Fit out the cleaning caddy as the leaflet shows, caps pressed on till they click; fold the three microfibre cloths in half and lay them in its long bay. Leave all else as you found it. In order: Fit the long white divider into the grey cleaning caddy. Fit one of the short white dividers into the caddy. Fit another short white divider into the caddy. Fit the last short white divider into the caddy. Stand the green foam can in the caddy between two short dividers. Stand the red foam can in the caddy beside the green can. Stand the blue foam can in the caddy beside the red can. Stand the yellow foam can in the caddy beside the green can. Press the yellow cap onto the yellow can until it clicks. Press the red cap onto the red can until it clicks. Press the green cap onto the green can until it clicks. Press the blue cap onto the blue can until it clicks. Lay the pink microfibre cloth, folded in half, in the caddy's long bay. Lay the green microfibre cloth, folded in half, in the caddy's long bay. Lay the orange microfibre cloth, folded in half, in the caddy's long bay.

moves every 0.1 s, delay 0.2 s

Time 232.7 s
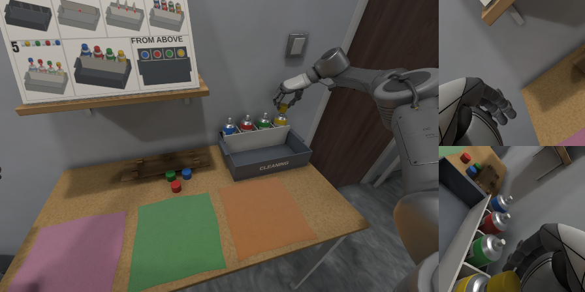C538 R573586432495595532400494500029t515529634i526573636m507573636r488567631e599537334 L375573307487599494539499408069t512492634i525407635m506407635r489406631e350516209 E485538

R500503498t503534487
R500504498t503534487
R500504498t503534487
R500504498t503534487
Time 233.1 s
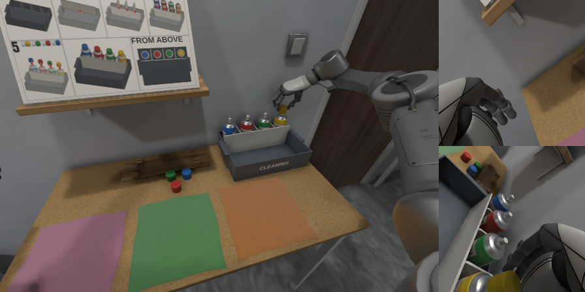C538 R573587432495595532400494500029t515529634i526573636m507573636r488567631e599538334 L375572307487599494539499408069t512492634i525407635m506407635r489406631e350516210 E485538

R500504498t503534487i496476491
R500506498t503534487
R500508499t503534487
R501499499t503534487m500486494
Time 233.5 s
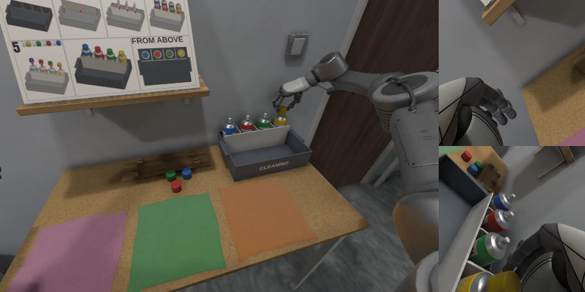C538 R573588432495594533400494500029t515528634i524573635m507574636r488567631e600539334 L375573308487599494539499408069t512492634i525407635m506407635r489406631e350516210 E485538

Rt503534487i498476492
Rt503534487
R500500498t503534487m500487495
Rt503534487
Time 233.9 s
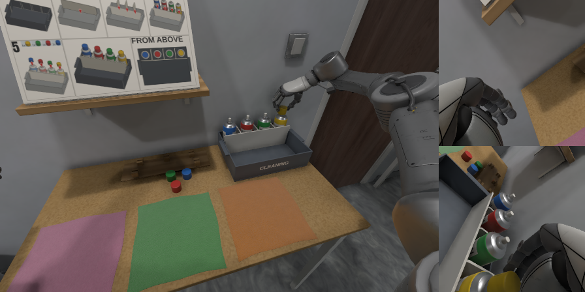C538 R573588432495595532400495500029t515528634i525573635m507573635r488567631e599538334 L375573308487599494539499408069t512492634i525407635m506407635r489406631e350516210 E485538

Rt503534487
Rt503534487
R500502498t503534487
R500503498t503534487
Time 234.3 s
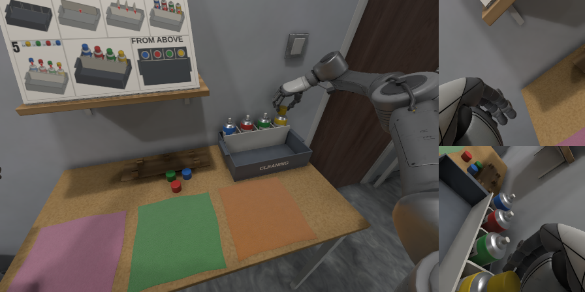C538 R573588432495595532400495500029t515528634i525573635m507573635r488567631e600538334 L375572307487599494539499408069t512492634i525407635m506407635r489406631e350516210 E485538

R500504498t503534487
R500505499t503534487
R500506499t503534487
R500508498t503534487
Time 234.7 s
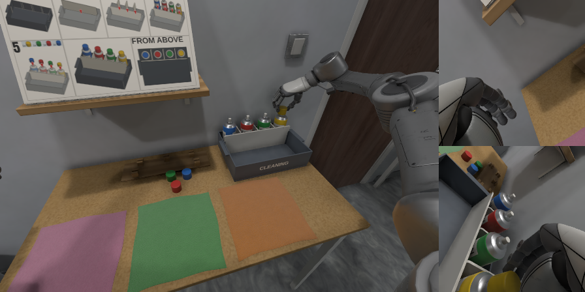C538 R573588432495594532400495500029t515528634i525573635m507573635r488567631e600539334 L375573308487599494539499408069t512492634i525407635m506407635r489406631e350516210 E485538

R501509498t503534487
R501509499t503534487
R500505499t503534487
R499506499t503534487
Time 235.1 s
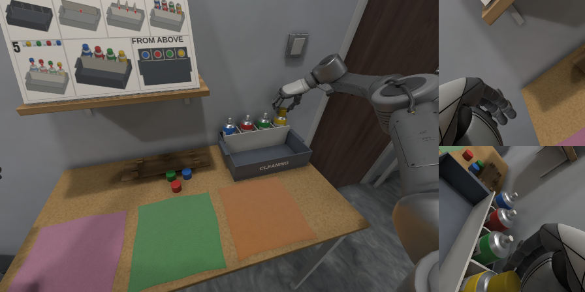C538 R573590432495595532400495500029t515528634i525573635m507573635r488567631e600540334 L375573308487599494539499408069t512492634i525407635m506407635r489406631e350516210 E485538

R500506499t503534487
R500507500t503534487
R500509500t503534487
R500510500t503534487
Rt504536486i497478493m499488496
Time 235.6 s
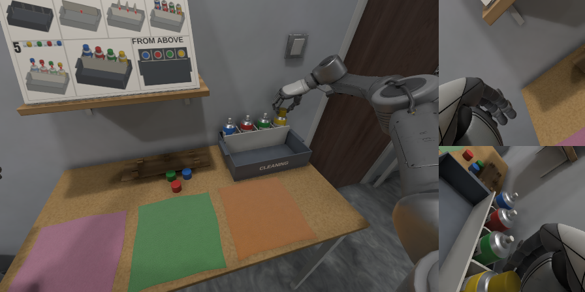C538 R573590432495594533400494500029t515528634i525573635m507573635r488567631e600540335 L375573308487599494539499408069t512492634i525407635m506407635r489406631e350516211 E485538

Rt504536486
Rt504536486
Rt504536486
R500509500t504536486
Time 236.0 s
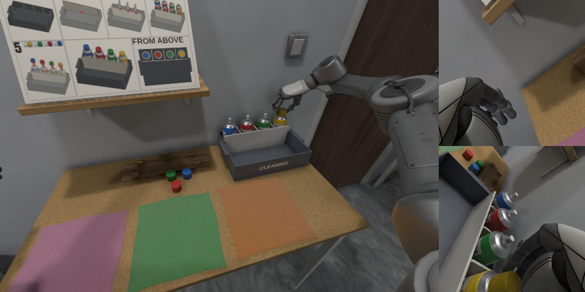C538 R573590432495594533400494500028t515528634i525573635m506573635r488567631e600540335 L375573308488599494539499408069t512492634i525407635m506407635r489406631e350516211 E485538

R500508500t504536486
R500506500t504536486
R500503500t504536486
R500500500t504536486
R500498500t504535486
R500497499t504535486
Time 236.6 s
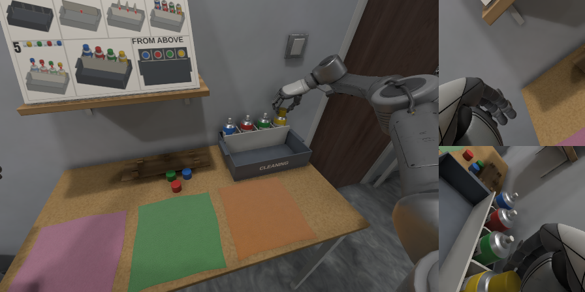C538 R573590432495595532400495500029t515528634i525573636m506573635r488567631e600540334 L375573308487599494539499408069t512492634i525407635m506407635r489406631e350516211 E485538

R500495499t504535486
R500495498t504535486
R499495498t504535486
Rt504535487i498477492
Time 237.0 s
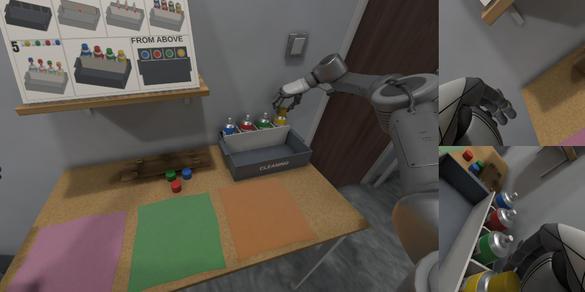C538 R573589431495595532400495500029t515529633i525574636m506574636r488567631e600539334 L375572307487599494539499408069t512492634i525407635m506407635r489406631e350516209 E485538

Rt504535487
R500498498t504535487i497477492m500487495
Rt504534486
Rt504535486
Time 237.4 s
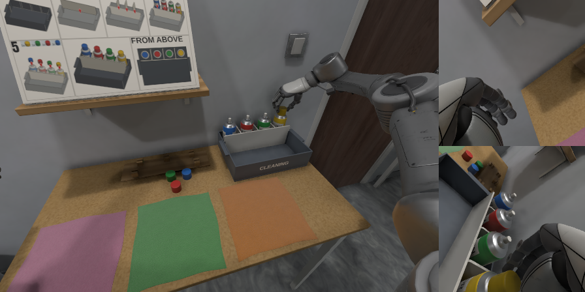C538 R573589431495595532400495500028t515529634i527573636m506574636r488567631e600539334 L376572307487599494539499408069t512492634i525407635m506407635r489406631e350516209 E485538

Rt504535486
Rt504535486
Rt504535486
Rt504535486
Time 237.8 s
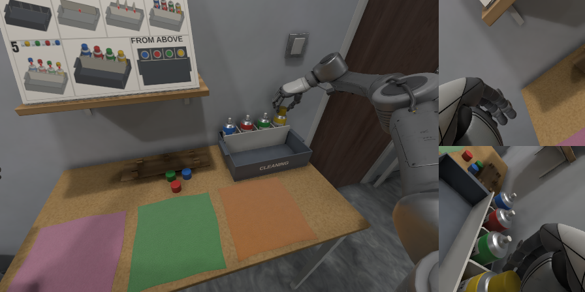C538 R573589431495595532400494500028t515529634i526573636m506574636r488567631e600539334 L375572307487599494539499408069t512492634i525407635m506407635r489406631e350516209 E485538

R500499498t504535486
R500501498t504535486
R500502498t504535486
R499502498t504535486
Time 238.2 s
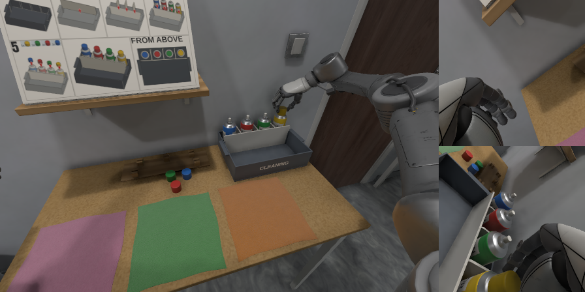C538 R573590431495595532400495500028t515529634i526573636m506574636r488567631e600539334 L375572307487599494539499408069t512492634i525407635m506407635r489406631e350516209 E485538

Rt504535486
Rt504535486
Rt504535487
Rt504535487
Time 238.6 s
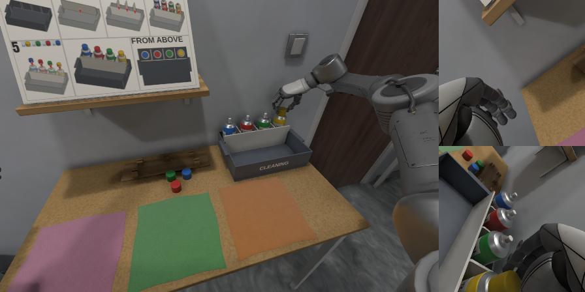C538 R573590432495595532400494500029t515529634i525574636m506574636r488567631e600539334 L375573307487599494539499408069t512492634i525407635m506407635r489406631e350516210 E485538

Rt503528490i497481494m500489496
Rt501511497i499493498m500496498
Rt500499500i500501500m500501500
Rr500501500
R500501498i500501500m500501500r500502500
Rt500500499i500501500m500501500
Rt500499500i500503500m500502500r500503500
Rt499494500i500506500m500506500r500508500
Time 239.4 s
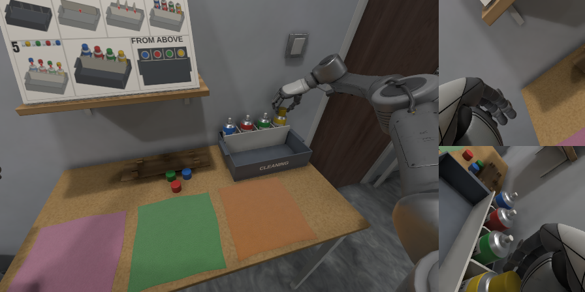C538 R573590432495595532400495500033t515526634i526575636m506576636r488568631e600540334 L375573307487599494539499408069t512492634i525407635m506407635r489406631e350516210 E485538

Rt498491500i500507499m501509499r500514500
Rt499493500m501506499
Rt500497500i499502500m501501500
hold
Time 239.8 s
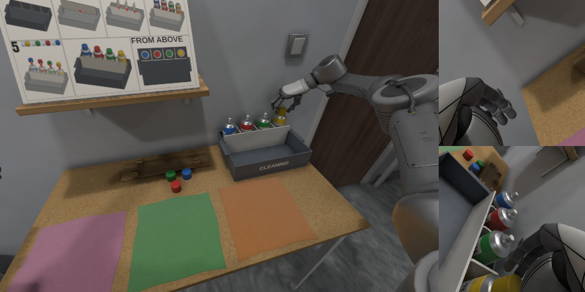C538 R573590431495595532400495500047t514520634i526582635m506583635r488579632e600540334 L375572307487599494539499408069t512492634i525407635m506407635r489406631e350516210 E485538

hold
hold
R500493498
R500486497i500501500m500501500r500501500
R500479495
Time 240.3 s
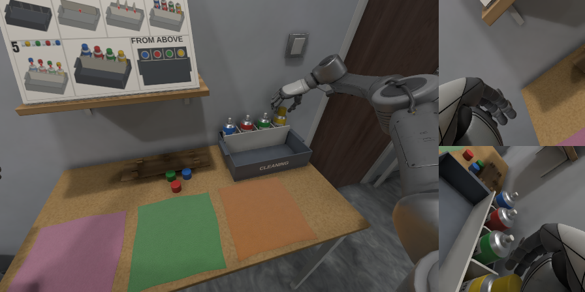C538 R573590431495595532400495500048t513518634i525583636m507583636r488583632e600539334 L375572307487599494539499408069t512492634i525407635m506407635r489406631e350516210 E485538

R500476492t500499501m500502500r500502500
R496482482500501499500t500498501i500502500m500502500r500502500
R492491471500501498500
R489495464500500498500t500497500i500503500m500503500r500503500
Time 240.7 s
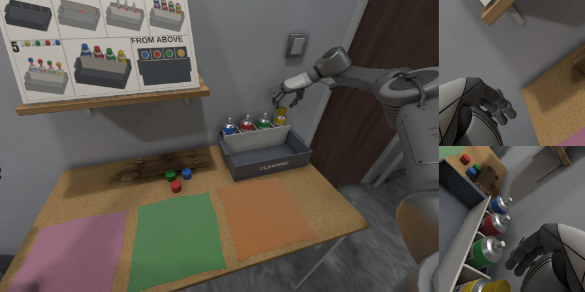C538 R572582429495595532400495500050t513518634i525584636m507584636r488585631e604532330 L375573307487599494539499408069t512492634i525407635m506407635r489406631e350516210 E485538

R488498462500500498500t500499500i500501500m500501500r500501500
R486500464t500497500i500503500m500503500r500503500
R484501466499500499500t500499500i500501500m500501500r500501500e514487482
R478504471499499499500t500498500i500502500m500502500r500502500e506489490
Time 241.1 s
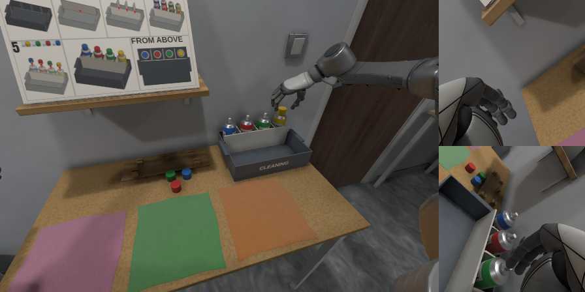C538 R568581415499594533400499501055t513515634i525586636m507586636r488587631e616523318 L375572307487599494539499408069t512492634i525407635m506407635r489406631e350516210 E485538

R471505476499498500500
R468506479499497500500
R468506479500497500500t500500499m500499500
R469506479500497501500t500501500m500499500
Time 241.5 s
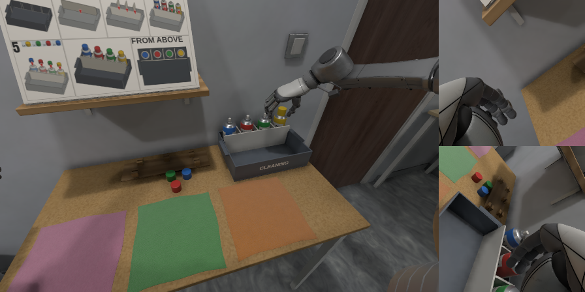C538 R555583402500595532400501499059t512513634i525588636m507588636r488589631e618520315 L375572308487599494539499408069t512492634i525407635m506407635r489406631e350516210 E485538

R469506479499497501500t500501500r500499500
R469507479i500499500
R469507479500498501500
R469506479500497501500
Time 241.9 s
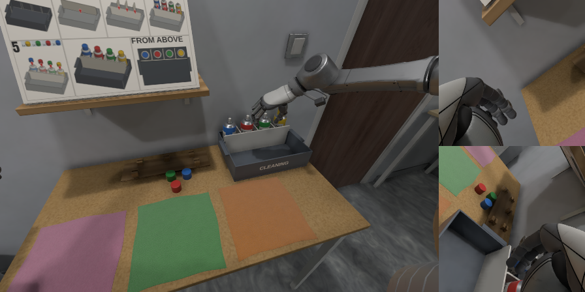C538 R543586395499595532400500496057t513514634i525588636m507587636r488589631e617518315 L375572308487599494539499408069t512492634i525407635m506407635r489406631e350516210 E485538

R469505480499497500500
R469506480499497500500
R468506479500497500500r500499500
R469506479500497500500t500501500i500499500m500499500e485493510
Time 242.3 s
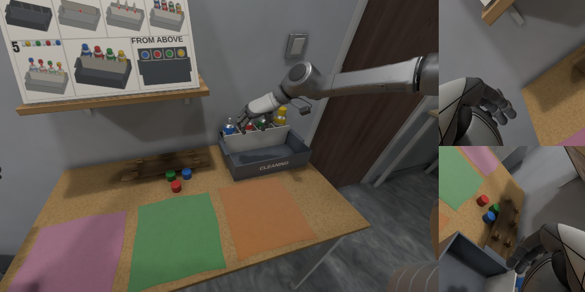C538 R529589386498595531400500492057t513514634i525587636m507587636r488588631e613517318 L375572308487599494539499408069t512492634i525407635m506407635r489406631e350516210 E485538

R469506479500497501500
R469506479500498501500t500504500i500498500m500498500
R470507479500498500500t500501500i500499500r500499500
R469509480499497500500
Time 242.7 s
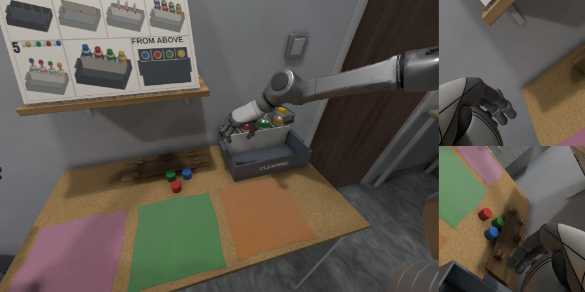C538 R513593376496595531401500488055t513515634i525586636m507586636r488587631e607514323 L375573308487599494539499408069t512492634i525407635m506407635r489406631e350516210 E485538

R469511482499496501500t500500499r500498500
R470514483500496501500i500499500
R470516484500496500500t500501500i500498500m500499500
R470516484500496500500t500503500m500498499
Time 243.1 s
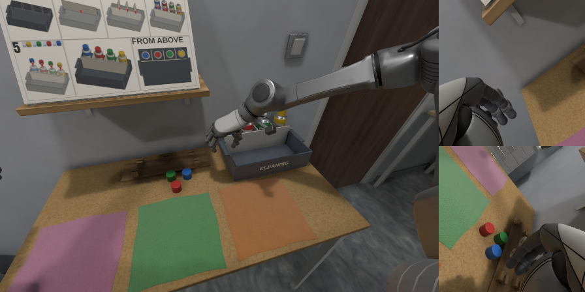C538 R501597370495595530401500484053t513516634i525586636m507585636r488586632e597513329 L376573308487599494539499408069t512492634i525407635m506407635r489406631e351516210 E485538

R470515484500496500500t500501501m500498500r500498500
R471515484500496501500t500502500i500498500m500499500
R471515484500496501500t500506500i500496500m500498500
R471516485500496500500t500501500i500499500m500499500
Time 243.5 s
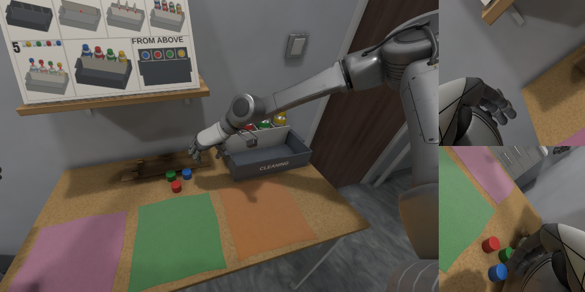C538 R487604363494595529402501478049t513518634i525584636m507584635r488584632e585515335 L376573307487599494539499408069t512492634i525407635m506407635r489406631e351516210 E485538

R471516485500496500500t500505499i500497499m500498499r500499500
R471516486500497501500t500498500i501500500m500499500
R471517489500497501500
R471518495i500501500
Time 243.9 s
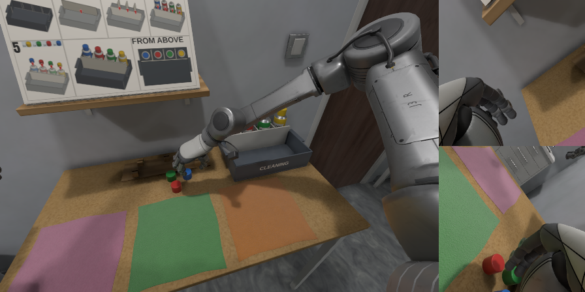C538 R474612357492596529404500473043t514522634i525581635m507582635r488583632e571517340 L376573307487599494539499408069t512492634i525407635m506407635r489406631e351516210 E485538

R472520500
R482521501
R492521500
R499517500
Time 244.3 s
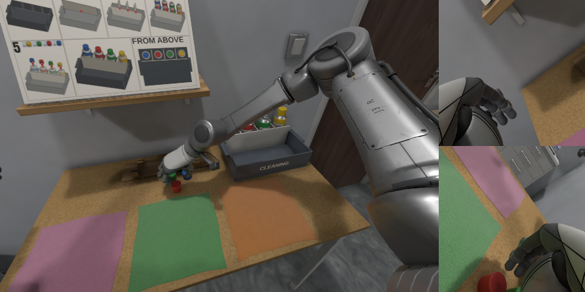C538 R461621356492596528404500470045t514520634i525581635m507582635r488583632e559524344 L376573307487599494539499408069t512492634i525407635m506407635r489406631e351516210 E485538

R501513499
R501507499
R501502499500500500500
hold
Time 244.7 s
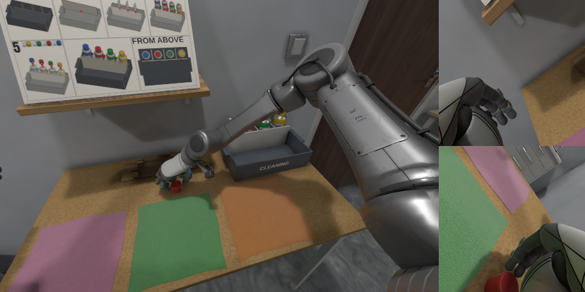C538 R460628356491596528404500471045t514520634i525581635m507582635r488583632e557529345 L376573307487599494539499408069t512492634i525407635m506407635r489406631e351516210 E485538

hold
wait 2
R502499500
R502499501
hold
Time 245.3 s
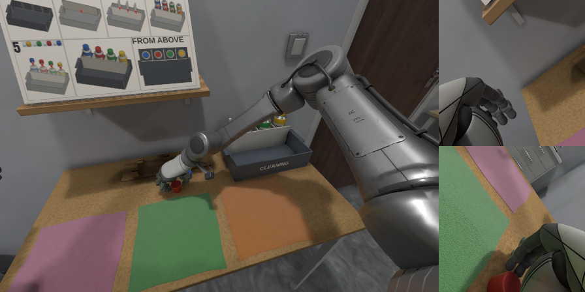C538 R460628356491596528404500471045t514520634i525581635m507582635r488583632e557529345 L376573307488599494539499408069t512492634i525407635m506407635r489406631e351516210 E485538

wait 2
Rt501503500i500497500m500497500r500496500
Rt501507500i500494500m500493500r500493500
Rt502510500i500491500m500490500r500490500
Rt502511500i500490500m500489500r500489500
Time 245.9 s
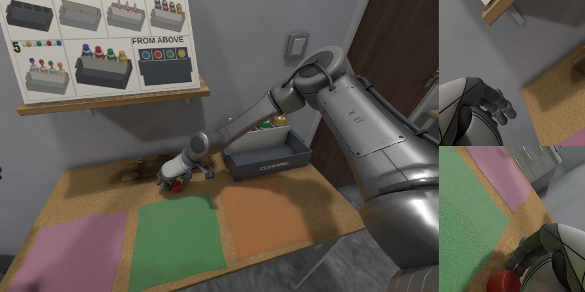C538 R460628356491596528404500471040t514522634i525579635m507579635r488579632e557529345 L376573307488599494539499408069t512492634i525407635m506407635r489406631e351516210 E485538

Rt500500501i500498500m500489500r500489500
Rt500506498i499497499m500499499r500497500
Rt502523493i499490497m500497497
Rt503530490i499487496m500497497
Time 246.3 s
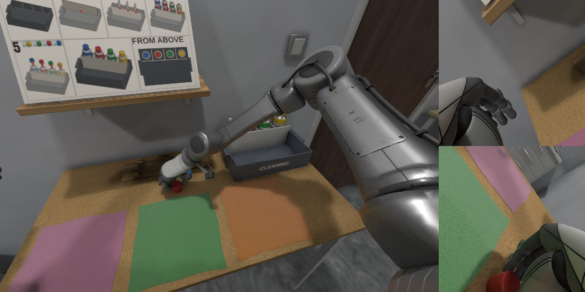C538 R460628356491596528404500471032t514524635i525574636m507571637r488567632e557529345 L376573307488599494539499408069t512492634i525407635m506407635r489406631e351516210 E485538

Rt502526491m499494497
Rt502525492i498484495m499491497r500499500
Rt502524493i498483495
Rt502524493i498482495
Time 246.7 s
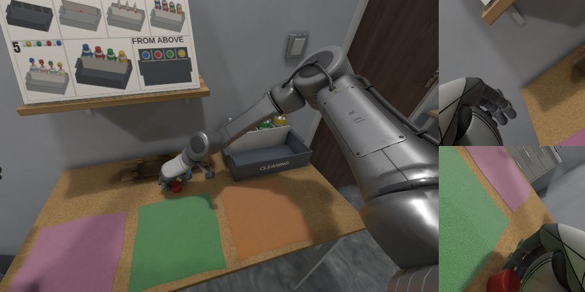C538 R460628356491596528404500471029t515530633i526576635m506573635r488569632e557529345 L376573307488599494539499408069t512492634i525407635m506407635r489406631e351516210 E485538

Rt502524493
R501496499t502525492
R502490499t502525492i497483496
R503482498t502525492
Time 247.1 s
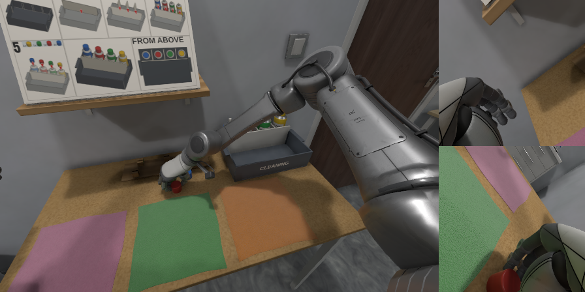C538 R460628356491596528404500471028t515529634i526575635m506572635r488568632e557529345 L376573307488599494539499408069t512492634i525407635m506407635r489406631e351516210 E485538

R505476498t502525492
R511474501500501500500t502525492i498483495
R520476505500502500500t502525492
R528480507500502500500t502525492
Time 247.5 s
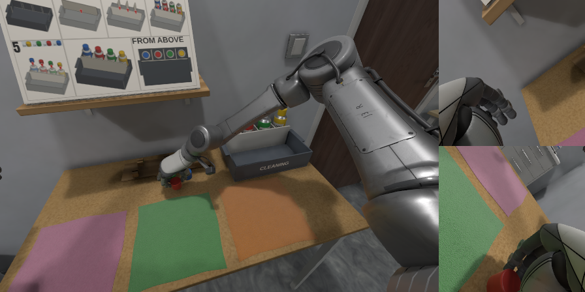C538 R462620356491596528404500471028t515529634i525575636m506572635r488568632e561521343 L376573307488599494539499408069t512492634i525407635m506407635r489406631e351516210 E485538

R531481509500503500500t502527491i498482494
R532482509499503500500t502530489i498480494m501491497
R532482510499503500500t503534487i498478493m500490496
R532482510500503500500t503535486i497477493
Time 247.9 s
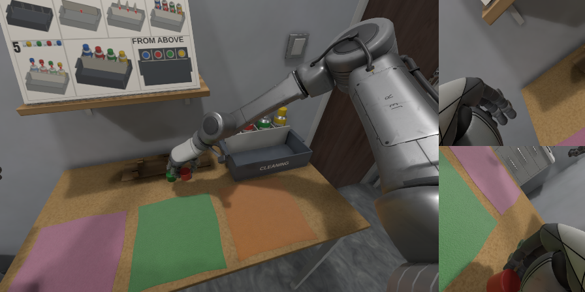C538 R473611359492595529403500475028t515529634i525575635m506572635r488568632e574516339 L376573307488599494539499408069t512492634i525407635m506407635r489406631e351516210 E485538

R532482510500503500500t503535486m500489496
R532482509500503499500t503535486
R532482510500503499500t503534486i497476492
R532483511500503500500t503534487
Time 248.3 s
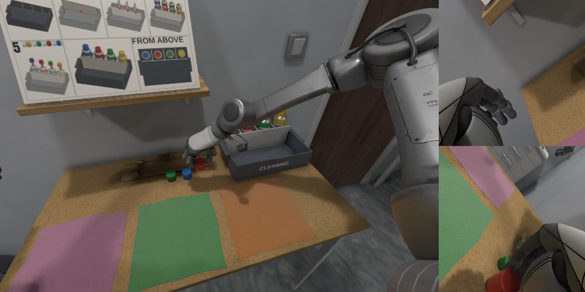C538 R489603364494596529402500480028t515530633i525575636m507572635r488568632e588513333 L376573307488599494539499408069t512492634i525407635m506407635r489406631e351516210 E485538

R531484513500503500500t503534487
R529485516t502534487
R526486520500503499500t502531488i498478493m500490496
R525488523500503500500t501528490i498480494m500491497
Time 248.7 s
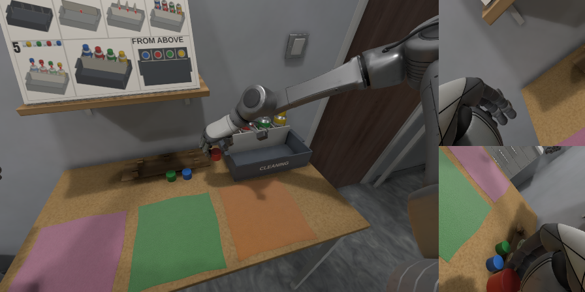C538 R502596370494595529401499483028t515530634i525575635m507572635r488568632e599513327 L375573308488599494539499408069t512492634i525407635m506407635r489406631e350516210 E485538

R526487524500503500500t501524493i498482495m500492498
R527487523500503500500t501525491i497481494m500492497
R526487523500503500500t501527491i497480494m500491497
R525488523500503499500t501528490
